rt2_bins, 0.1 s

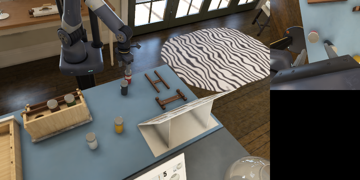R 303 296 144, 0 1 -100, 89 46 1, 64. Base. Camera 1051 166 820, -63 18 -75, 21 98 5

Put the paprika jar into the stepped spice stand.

0 127 131 128 128 128 128 106 128 128 128
